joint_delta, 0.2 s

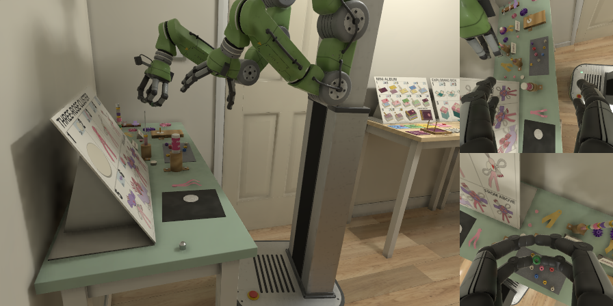R joints -22 2 31 88 48 -121 118, 537 19 193, 31 24 -92, 61 -80 -1, 0, tips 18 -8 131, 18 5 130, -18 13 130, -18 -13 130. L joints 13 -39 32 137 160 138 135, 336 124 253, 38 -44 -81, -93 -16 -34, 126, tips 18 74 147, 18 -74 147, -18 -74 147, -18 74 147. Torso joints 786. Base. Camera 336 1015 378, -8 -94 -33, -100 7 4

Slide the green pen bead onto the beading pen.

R513525488475471531504500t500502499i500498499m500497499r500503499 L501499500501500500499500
